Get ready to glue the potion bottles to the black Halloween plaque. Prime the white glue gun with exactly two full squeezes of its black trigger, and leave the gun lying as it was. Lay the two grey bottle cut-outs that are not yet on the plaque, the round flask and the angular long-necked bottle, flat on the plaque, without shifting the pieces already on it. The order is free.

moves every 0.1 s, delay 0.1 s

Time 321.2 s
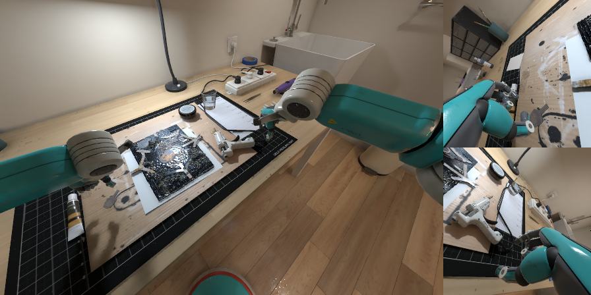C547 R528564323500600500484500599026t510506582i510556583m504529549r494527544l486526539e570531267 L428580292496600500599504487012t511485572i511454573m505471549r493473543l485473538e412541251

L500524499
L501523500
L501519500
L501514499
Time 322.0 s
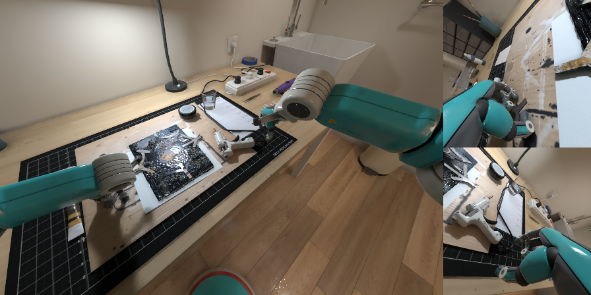C547 R528564323500600501484500599026t510506582i510556583m504529549r494527544l486526539e570531267 L428593292496600500599504486012t511485572i511454573m505471549r493473543l485473538e413546252

Lt500495500i500505500r500501501l501501501
hold
hold
Lt501497501i501504501
Li501504501
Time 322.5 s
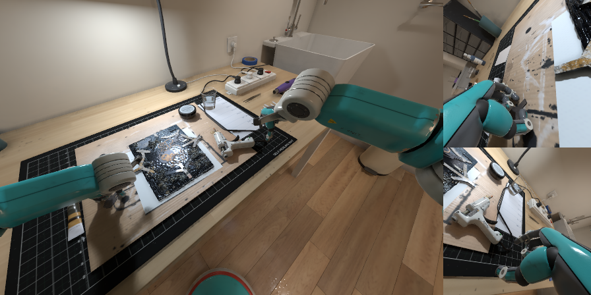C547 R528564323500600500483500599026t510506582i510556583m504529549r494527544l486526539e570531267 L428593292496600500599504486007t510481571i511458572m505471549r493473543l486474539e413546252

Li501504501
Lt500497500i500505500
Lt500497500i500505500
Lt500496500i500504500
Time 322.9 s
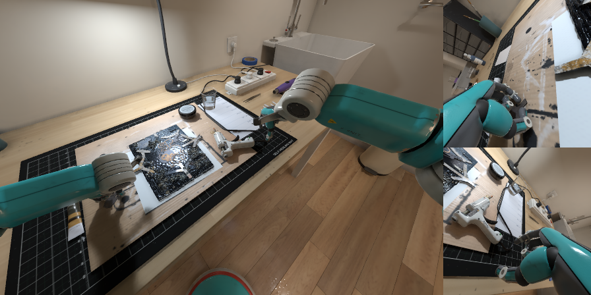C547 R528564323500600500484500599026t510506582i510556583m504529549r494527544l486526539e570531268 L428593292496600500599504486003t511480572i512462573m505471549r493474543l486474539e413546252

Li501504500
Lt501499499i500502499
Lt501496498i501504498m500500498r500500498l500500499
Ll500500498
Lt501495499
Li500504498m500500498r500500498
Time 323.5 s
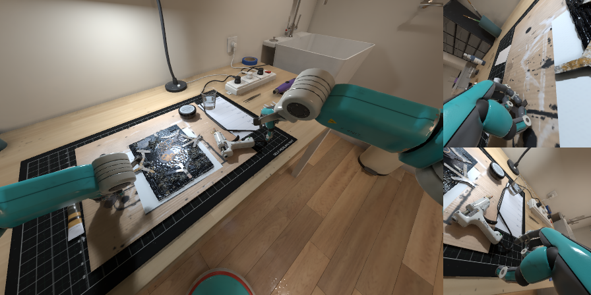C547 R528564323500600500484500599026t510506582i510556583m504529549r494527544l486526539e570531267 L428593292496600500599504486001t511479571i513465572m505471548r493474542l486474538e413546252

Ll501500498
hold
Lm500500498r500500498
L500497498t501496499i501504499r500499499l500499499
L501492499
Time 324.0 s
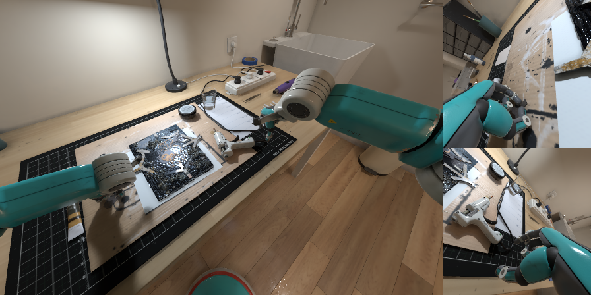C547 R528564323500600500483500599026t510506582i510556583m504529549r494527544l486526539e570531267 L428593292496600500599504486001t511479571i512465572m505471546r493474540l486474536e413546252

L501484499
L504478500
L517482507i500503498l500500501e508499517
L531490516t501497499e517497533
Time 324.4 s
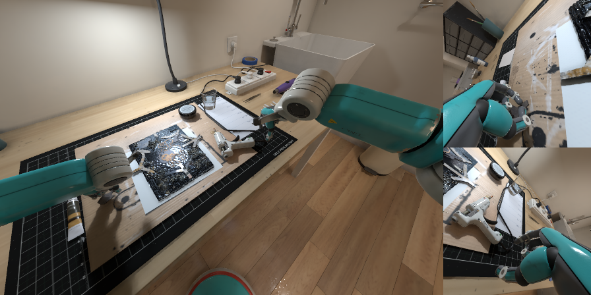C547 R528564323500600500484500599026t510506582i510556583m504529549r494527544l486526539e570531267 L429588292496600500599504486000t511478572i513465573m505471544r493473539l486473535e413544252

L539495521e526493542
L542497523e532493542
L543498523e536495538
L543499522e539497533
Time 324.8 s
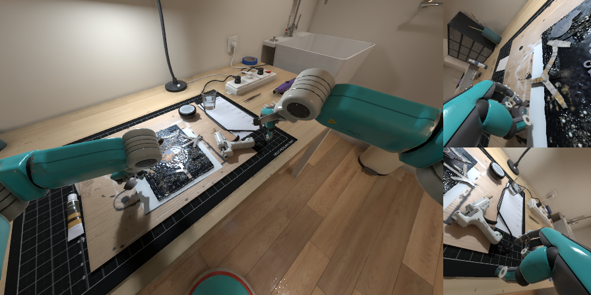C547 R528564323500600500484500599026t510506582i510556583m504529549r494527544l486526539e570531267 L444585301496600500599504486001t511479572i512465573m505471544r493473539l486473536e423542268

L543499522e542494529
L543500523e547490526
L543500523e549488521
L542500522501499499500e552489516
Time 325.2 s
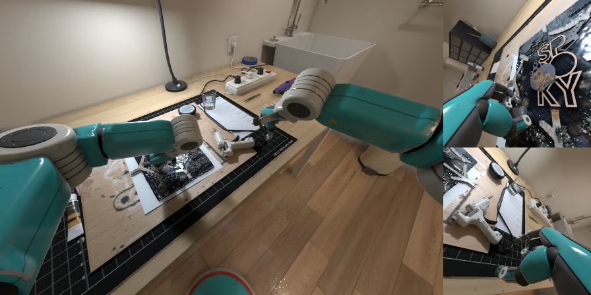C547 R528564323500600500484500599026t510506582i510556583m504529549r494527544l486526539e570531267 L463585312496600500599504486001t511479572i512465573m505471544r493473539l486473536e440539280

L537501519e549496510
L531504516
L521507510
L511506504
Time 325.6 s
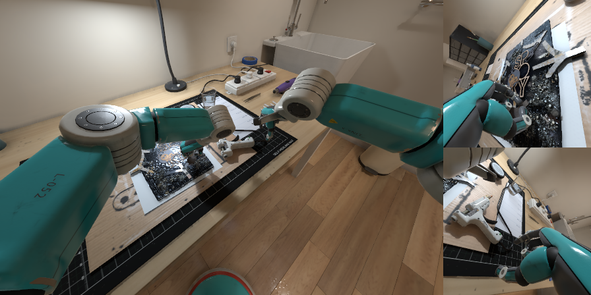C547 R528564323500600500484500599026t510506582i510556583m504529549r494527544l486526539e570531267 L479586321496600500599504487001t511479572i512465573m505471544r493473539l486473536e460537285

L503503501
L500501499
hold
hold
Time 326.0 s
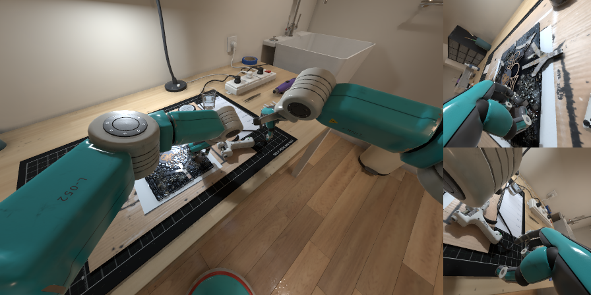C547 R527564323500600500484500599026t510506582i510556583m504529549r494527544l486526539e570531267 L482588323496600500599504487001t511479572i512465573m505471544r493473539l486473536e465539285

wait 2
L498500498
L497500498
hold
L498499498
hold
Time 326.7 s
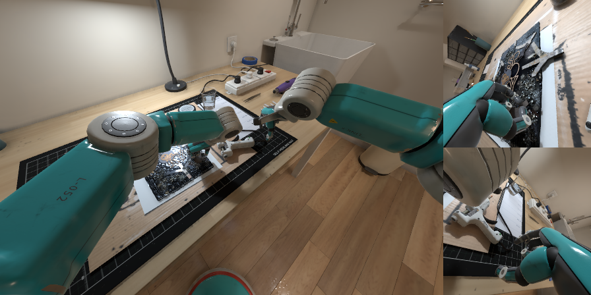C547 R527564323500600500483500599026t510506582i510556583m504529549r494527544l486526539e570531267 L481588322496600500599504487001t511479572i512465573m505471544r493473539l486473536e464539285

hold
L499501497
L499503497
L499503498
L499503498t499497499i500502499
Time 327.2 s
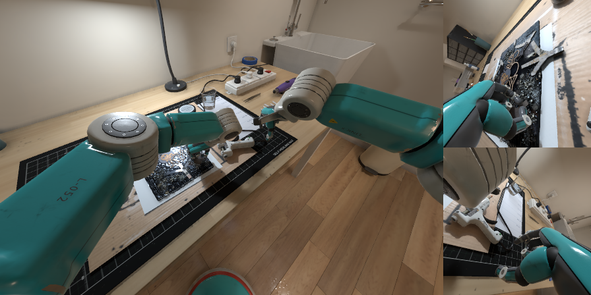C547 R528564323500600500483500599026t510506582i510556583m504529549r494527544l486526539e570531267 L481589322496600500599504487001t511479572i512465573m505471544r493473539l486473536e464539285

Lt500499500i500501500
Lt500501500i500499500
Lt501504500i500497500
Lt500506500i499494500
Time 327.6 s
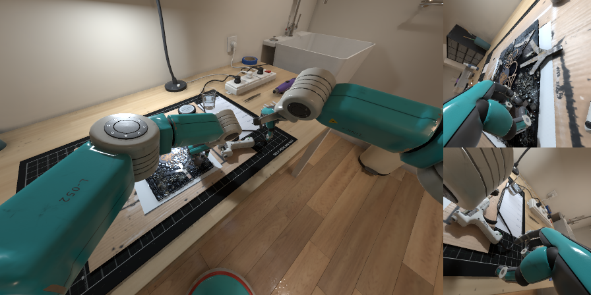C547 R528564323500600500484500599026t510506582i510556583m504529549r494527544l486526539e570531267 L481590322496600500599504487001t511479572i512465573m505471544r493473539l486473536e464540285

Lt500503500i499493500m500500502r500500501l500500501
Lm500500503r500500502
Lt500499500i500497500m500500504
Lt500499500l500500501
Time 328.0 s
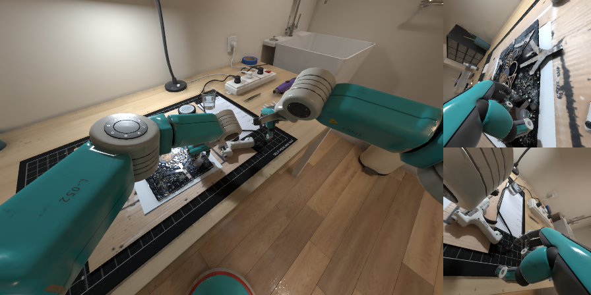C547 R528564323500600500483500599026t510506582i510556583m504529549r494527544l486526539e570531267 L481590322496600500599504487008t511483572i511458573m505471546r493473541l485473537e464540285

Li500499500r500500501
Lr500500501l500500501
Lr500500501
Lr500500501
L499498498r500501501l501501502
L499494498r500501501
L499487497500501500500t499505500i499494500l500500501
